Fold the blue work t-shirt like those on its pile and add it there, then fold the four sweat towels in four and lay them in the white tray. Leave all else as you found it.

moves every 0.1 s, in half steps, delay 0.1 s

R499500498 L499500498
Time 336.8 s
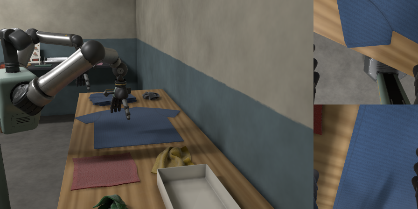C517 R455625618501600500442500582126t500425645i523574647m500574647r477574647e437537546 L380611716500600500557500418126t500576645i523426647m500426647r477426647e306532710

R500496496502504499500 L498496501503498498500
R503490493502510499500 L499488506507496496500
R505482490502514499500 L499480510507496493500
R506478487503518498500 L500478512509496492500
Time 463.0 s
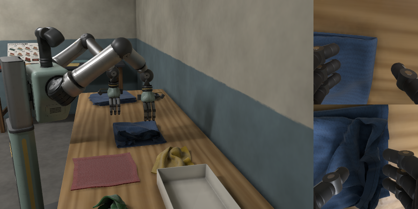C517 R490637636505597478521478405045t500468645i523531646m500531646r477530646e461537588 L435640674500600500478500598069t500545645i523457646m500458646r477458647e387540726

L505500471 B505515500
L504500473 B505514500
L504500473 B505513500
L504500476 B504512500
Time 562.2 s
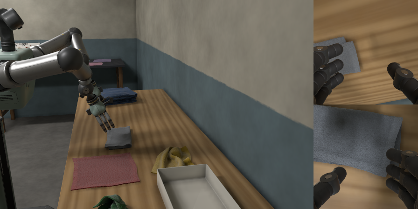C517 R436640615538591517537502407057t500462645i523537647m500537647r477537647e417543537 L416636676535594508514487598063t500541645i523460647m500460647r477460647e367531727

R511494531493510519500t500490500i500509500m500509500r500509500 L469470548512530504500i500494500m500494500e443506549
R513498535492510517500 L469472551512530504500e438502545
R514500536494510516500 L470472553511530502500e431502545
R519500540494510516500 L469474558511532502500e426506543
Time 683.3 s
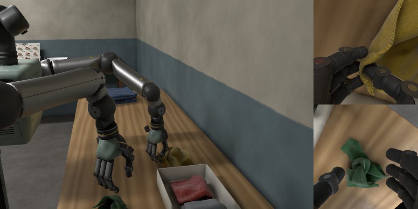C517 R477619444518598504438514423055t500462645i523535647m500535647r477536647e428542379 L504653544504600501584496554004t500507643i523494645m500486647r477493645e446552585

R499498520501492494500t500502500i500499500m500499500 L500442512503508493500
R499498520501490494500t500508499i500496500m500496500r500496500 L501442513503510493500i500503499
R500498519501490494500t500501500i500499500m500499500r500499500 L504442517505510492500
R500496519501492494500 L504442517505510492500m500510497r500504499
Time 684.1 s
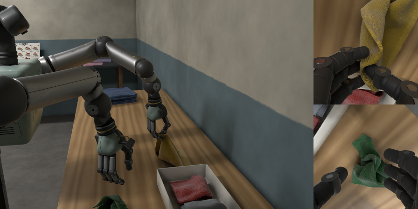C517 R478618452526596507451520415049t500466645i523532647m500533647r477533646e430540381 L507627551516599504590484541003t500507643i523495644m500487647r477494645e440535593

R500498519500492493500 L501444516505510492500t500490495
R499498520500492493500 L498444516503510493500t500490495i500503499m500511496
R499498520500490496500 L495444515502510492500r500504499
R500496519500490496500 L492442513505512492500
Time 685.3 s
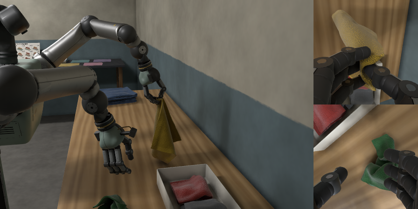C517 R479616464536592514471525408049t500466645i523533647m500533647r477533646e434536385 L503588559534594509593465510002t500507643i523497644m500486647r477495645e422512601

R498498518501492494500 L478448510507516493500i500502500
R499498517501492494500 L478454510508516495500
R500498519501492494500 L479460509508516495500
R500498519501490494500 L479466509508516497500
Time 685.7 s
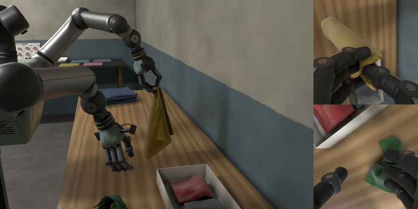C517 R480616468539590517478527406049t500466645i523533647m500533647r477533646e435535387 L499576561540591509592460497002t500507643i523497644m500487647r477495645e414504602

R500498519500490493500 L478470510507518500500
R499498517500492493500 L476474511508520502500
R500498519501492494500 L473476510508520502500
R499498517501492494500 L475480509508518502500
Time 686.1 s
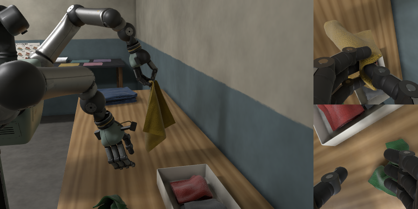C517 R480615472542588520486528405049t500466645i523533647m500533647r477533646e437534388 L495569563542590509590460482002t500506643i523498644m500487647r477496645e408501604

R500498514500494496500 L478486507508514502500
R500498512501494497500 L482492505506510501500
R500498507501496497500 L486494504503508501500
R498500504501498497500e503508498 L489498502503506501500
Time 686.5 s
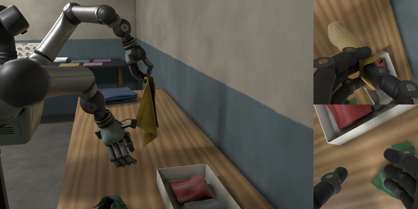C517 R481615475544587522492528404049t500466645i523533647m500533647r477533646e438534389 L490566564542590510588463470002t500506643i523498644m500486647r477496645e404499606

Re503508498
R498500501
hold
hold
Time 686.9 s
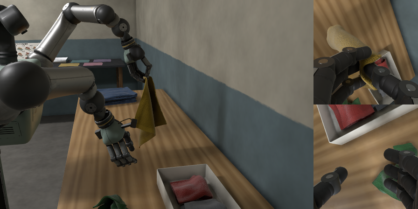C517 R481615476545587523493529404049t500466645i523533647m500533647r477533646e439535389 L489565565542590510587463468002t500506643i523498644m500486647r477496645e403499607

R497500499
B498506500
B494516500
B490528501
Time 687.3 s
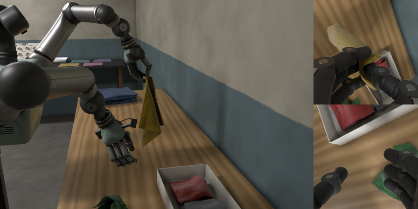C517 R481615476544587523493529405049t500466645i523533647m500533647r477533646e438535390 L489566565542590510587463468002t500506643i523498644m500486647r477496645e402499607

B486539501
L494498509 B483548501
B480554501
B479557502
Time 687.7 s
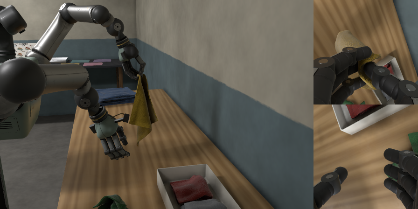C517 R472615491544587523493529404049t500466645i523533647m500533647r477533646e430535405 L480565580542590510587463468002t500506643i523498644m500486647r477496645e393499622

B479559502
B479558501
B479556501
B481551502
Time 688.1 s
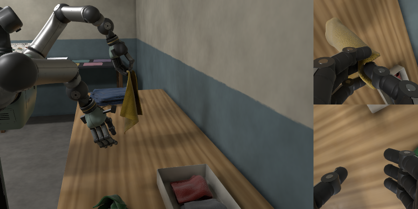C517 R457615515544587523494529404049t500466645i523533647m500533647r477533646e415535428 L465565604542590510587463468002t500506643i523498644m500486647r477496645e378499645

B484545502
B487535501
B491525500
B495514500
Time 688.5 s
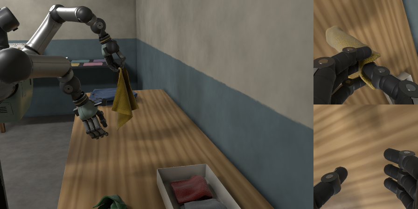C517 R446614534544587523494528404049t500466645i523533647m500533647r477533646e405535446 L453565623542590510588463469002t500506643i523498644m500486647r477496645e367499663

hold
hold
B500500500
hold
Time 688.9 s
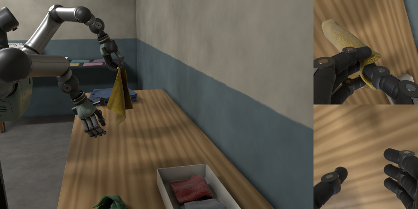C517 R444615537544587523494529404049t500466645i523533647m500533647r477533646e403535450 L451565626542590510588463469002t500506643i523498644m500486647r477496645e365499666

hold
hold
hold
hold
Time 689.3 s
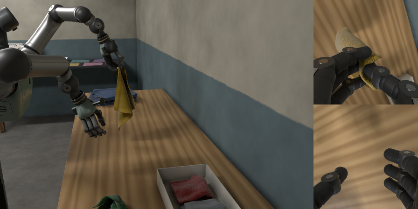C517 R444614537544587523494529404049t500466645i523533647m500533647r477533646e403535450 L451565626542590510588463469002t500506643i523498644m500486647r477496645e364499666

hold
hold
hold
hold
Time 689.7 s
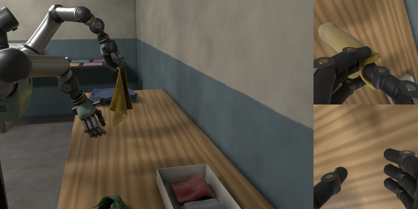C517 R444615537544587523494529404049t500466645i523533647m500533647r477533646e403535450 L451565626542590510588463469002t500506643i523498644m500486647r477496645e364499666

hold
hold
hold
hold
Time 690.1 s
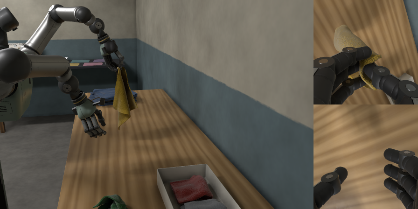C517 R444615537544587523494529404049t500466645i523533647m500533647r477533646e403535450 L451565626542590510588463469002t500506643i523498644m500486647r477496645e364499666

hold
hold
hold
hold
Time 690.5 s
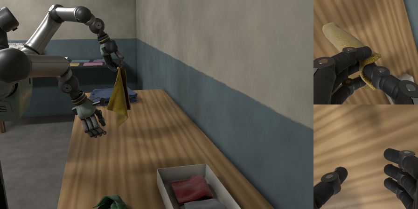C517 R444615537544587523494529404049t500466645i523533647m500533647r477533646e403535450 L451565626542590510588463469002t500506643i523498644m500486647r477496645e364499666

hold
hold
hold
hold
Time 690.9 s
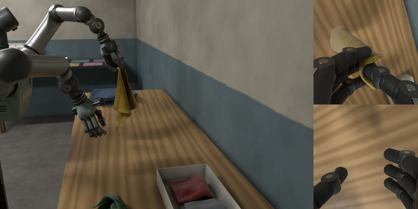C517 R444615537544587523494529404049t500466645i523533647m500533647r477533646e403535450 L451565626542590510588463469002t500506643i523498644m500486647r477496645e364499666

hold
hold
hold
hold
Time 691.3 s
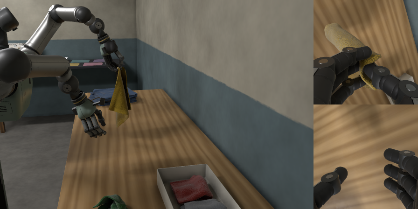C517 R444615537544587523494529404049t500466645i523533647m500533647r477533646e403535450 L451565626542590510588463469002t500506643i523498644m500487647r477496645e364499666

hold
hold
hold
hold
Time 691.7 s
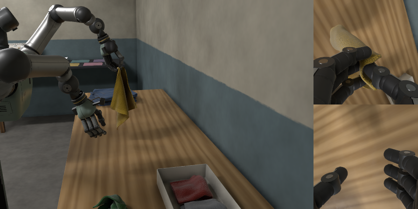C517 R444615537544587523494529404049t500466645i523533647m500533647r477533646e403535450 L451565626542590510588463469002t500506643i523498644m500487647r477496645e364499666

hold
hold
hold
hold
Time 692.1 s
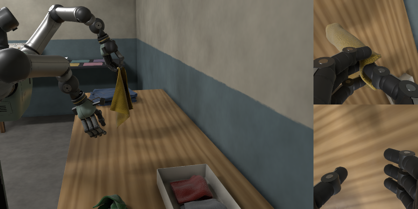C517 R444615537544587523494529404049t500466645i523533647m500533647r477533646e403535450 L451565626542590510588463469002t500506643i523498644m500487647r477496645e364499666

hold
hold
hold
hold
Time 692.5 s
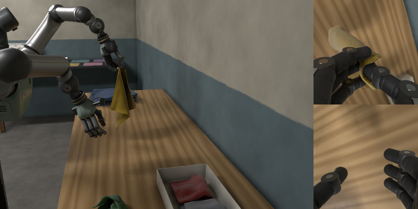C517 R444615537544587523494529404049t500466645i523533647m500533647r477533646e403535450 L451565626542590510588463469002t500506643i523498644m500487647r477496645e364499666

hold
hold
hold
hold
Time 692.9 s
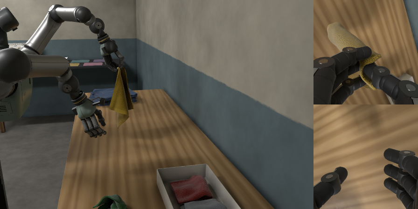C517 R444615537544587523494529404049t500466645i523533647m500533647r477533646e403535450 L451565626542590510588463469002t500506643i523498644m500487647r477496645e364499666

hold
hold
hold
hold
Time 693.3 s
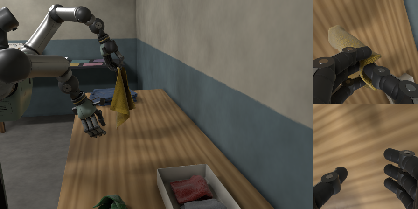C517 R444615537544587523494529404049t500466645i523533647m500533647r477533646e403535450 L451565626542590510588463469002t500506643i523498644m500487647r477496645e364499666

hold
hold
hold
hold
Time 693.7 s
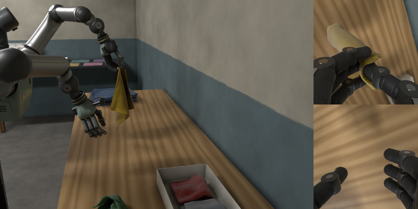C517 R444615537544587523494529404049t500466645i523533647m500533647r477533646e403535450 L451565626542590510588463469002t500506643i523498644m500487647r477496645e364499666

hold
hold
hold
hold
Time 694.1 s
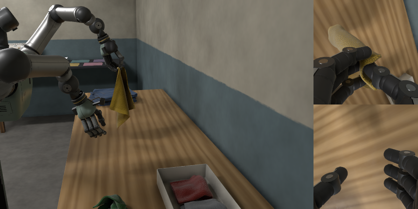C517 R444615537544587523494529404049t500466645i523533647m500533647r477533646e403535450 L451565626542590510588463469002t500506643i523498644m500487647r477496645e364499666

hold
hold
hold
hold
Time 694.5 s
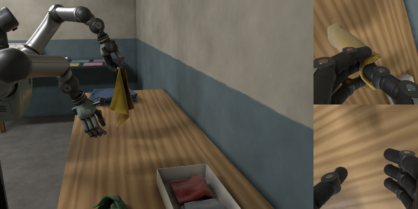C517 R444615537544587523494529404049t500466645i523533647m500533647r477533646e403535450 L451565626542590510588463469002t500506643i523498644m500487647r477496645e364499666

hold
hold
hold
hold
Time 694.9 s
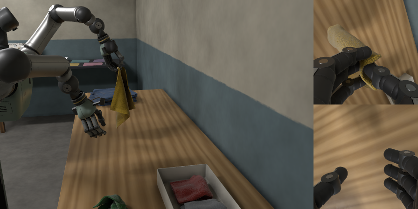C517 R444615537544587523494529404049t500466645i523533647m500533647r477533646e403535450 L451565626542590510588463469002t500506643i523498644m500487647r477496645e364499666

hold
hold
hold
hold
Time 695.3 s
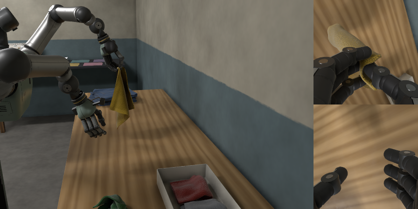C517 R444615537544587523494529404049t500466645i523533647m500533647r477533646e403535450 L451565626542590510588463469002t500506643i523498644m500487647r477496645e364499666

hold
R500498504501496497500 L498500501
R504496509500492496500 L501500502
R508494516500488493500 L503500501
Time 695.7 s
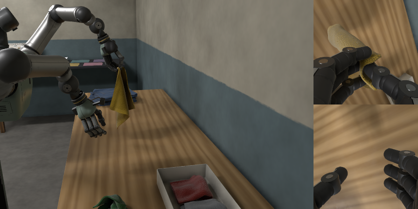C517 R444614537545586524496529404049t500466645i523533647m500533647r477533646e402535449 L451565626542590510588463469002t500506643i523498644m500487647r477496645e364499666

R511494521501484490500 L504500502
R515492526500480488500 L507500503
R513490532500476486500 L508500502
R513490535499474484500 L509500503
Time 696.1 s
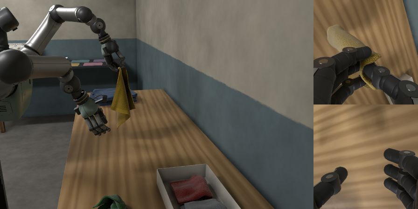C517 R447613542547583529509528404049t500466645i523533647m500533647r477533646e404536450 L453565626542590510588463469002t500506643i523498644m500487647r477496645e365499666

R510492537500474486500 L509500503
R509492540502474484500 L508498502
R506492539502474484500 L508498502
R503492538501474483500 L508500502
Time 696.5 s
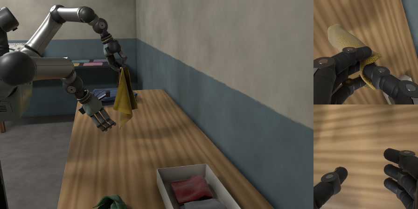C517 R450611550550578538531526408049t500466645i523533647m500533647r477533646e405538451 L455565627541590510588463469002t500506643i523498644m500487647r477496645e367499665

R502494539501474483500e508506505 L508500505
R498494542501476483500e510502508 L508498505
R495494544502476482500e510510505 L508498502
R493496545502476482500e513512508 L508500502
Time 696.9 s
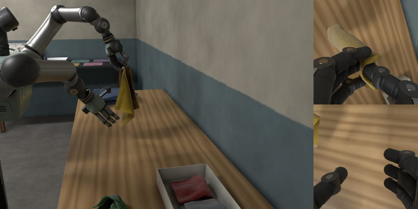C517 R451609559551571548550521416049t500466645i523533647m500533647r477533646e407539452 L458565627541590510588463469002t500506643i523498644m500487647r477496645e368500664

R493496548502476482500e515512509 L508500502
R490496551502476482500e519512514 L509500503
R486496552502478482500e522512519 L509500503
R484496553504476481500e521512522 L508500505
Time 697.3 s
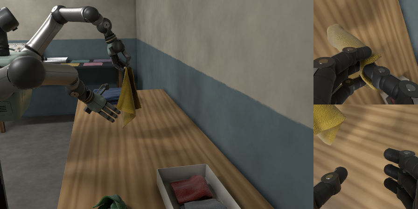C517 R449608570550564558567513427049t500466645i523533647m500533647r477533646e411541455 L460565628541590510588463469002t500506643i523498644m500487647r477496645e369500663

R483496554504476481500e521514517 L507500503
R484498549504480483500 L506500501
R486498540501484487500 L506498501
R486498530501488490500 L504498502
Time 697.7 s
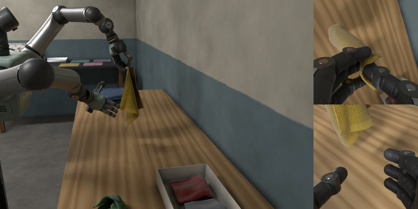C517 R446608581548556568580505440049t500466645i523533647m500533647r477533646e416543460 L462565628541590510588463469002t500506643i523498644m500487647r477496645e370500662

R490500521502492492500 L501500502
R493500512
R497500502502498499500
hold
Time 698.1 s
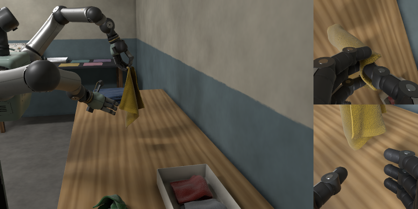C517 R444607586547553571583500445049t500466645i523533647m500533647r477533646e418545462 L463565628541590510588463469002t500506643i523498644m500487647r477496645e371501662

hold
hold
hold
hold
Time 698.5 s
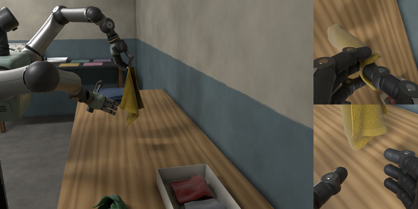C517 R444607586546552571584500445049t500466645i523533647m500533647r477533646e418545462 L463565628541590510588463469002t500506643i523498644m500487647r477496645e371501662

hold
hold
hold
hold
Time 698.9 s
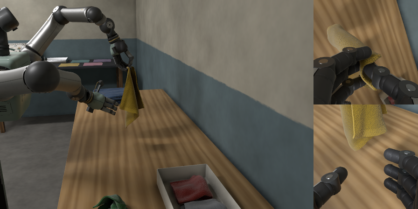C517 R444607586546552571584500445049t500466645i523533647m500533647r477533646e418545462 L463565628541590510588463469002t500506643i523498644m500487647r477496645e371501662

hold
hold
hold
hold
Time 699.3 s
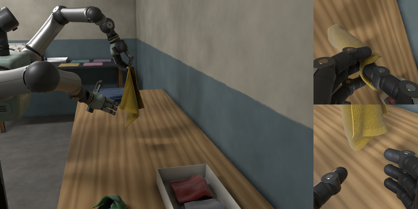C517 R444607586546552571584500445049t500466645i523533647m500533647r477533646e418545462 L463565628541590510588463469002t500506643i523498644m500487647r477496645e371501662

hold
hold
hold
hold
hold
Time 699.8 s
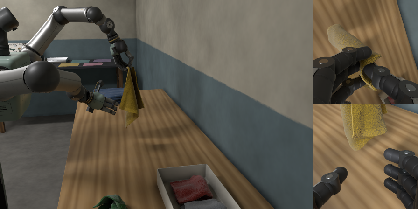C517 R444607586546552571584500445049t500466645i523533647m500533647r477533646e418545462 L463565628541590510588463469002t500506643i523498644m500487647r477496645e371501662

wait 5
R497498507498504501500t500503500i500497500m500497500r500497500
R499496513498506501500t500505500i500495500m500495500r500495500
R500496522498510501500i500495500m500495500
R500496526497516502500t500505500i500495500m500495500r500495500
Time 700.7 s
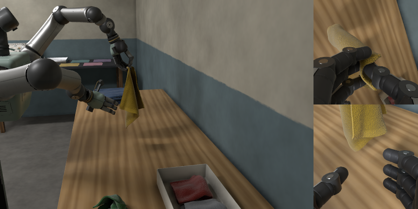C517 R445607588548553570582500443046t500467645i523530647m500531647r477531646e420543465 L463565628541590510588463469002t500506643i523498644m500487647r477496645e371501662

R499494532497520502500t500501500i500499500m500499500r500500501
R500494536497522502500t500505499i500497500m500497500r500498500
R502494537495524503500t500501500i500499500m500499500e516432623
R504494536495526503500t500503500i500498500m500498500e506434627
